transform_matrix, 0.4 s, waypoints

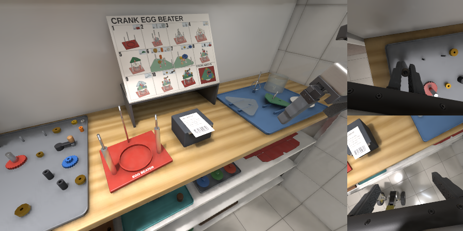R 375 -300 227, 34 6 -94, 17 -99 0, 110. L 496 619 115, 31 1 -95, 3 -100 0, 14. Base. Camera 127 -2 416, 80 -2 -60, -2 -100 0
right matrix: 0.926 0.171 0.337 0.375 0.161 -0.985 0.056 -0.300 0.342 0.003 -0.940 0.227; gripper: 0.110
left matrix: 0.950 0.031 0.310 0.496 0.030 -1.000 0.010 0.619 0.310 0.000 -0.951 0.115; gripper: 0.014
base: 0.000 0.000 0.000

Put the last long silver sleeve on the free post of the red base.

right matrix: 0.926 0.171 0.338 0.375 0.161 -0.985 0.056 -0.300 0.342 0.003 -0.940 0.227
left matrix: 0.950 0.031 0.311 0.496 0.030 -1.000 0.010 0.619 0.311 0.000 -0.950 0.143; gripper: 0.000
